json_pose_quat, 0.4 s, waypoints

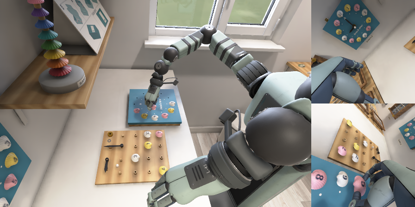R 475 -299 83, 1 0 -100, 60 80 0, 17, tips 14 18 91, 14 58 92, 5 37 56, -8 35 50. L 527 193 334, 0 0 -100, -100 0 0, 81, tips 13 10 103, 18 -89 104, 3 -89 105, -11 -90 102. Base. Camera 615 303 672, -19 -72 -67, -98 19 7
{"right": {"position": [0.475, -0.299, 0.083], "rotation": [0.005, 0.315, 0.949, -0.001], "gripper": 0.017, "thumb": [0.014, 0.018, 0.091], "index": [0.014, 0.058, 0.092], "middle": [0.005, 0.037, 0.056], "ring": [-0.008, 0.035, 0.050]}, "left": {"position": [0.527, 0.193, 0.334], "rotation": [0.001, 0.707, -0.707, -0.001], "gripper": 0.081, "thumb": [0.013, 0.010, 0.103], "index": [0.018, -0.089, 0.104], "middle": [0.003, -0.089, 0.105], "ring": [-0.011, -0.090, 0.102]}, "base": [0.000, 0.000, 0.000]}

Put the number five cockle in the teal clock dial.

{"right": {"position": [0.382, -0.399, 0.081], "rotation": [0.006, 0.329, 0.944, -0.001], "gripper": 0.002, "thumb": [0.014, 0.021, 0.089], "index": [0.015, 0.053, 0.090]}, "left": {"position": [0.527, 0.193, 0.335]}}
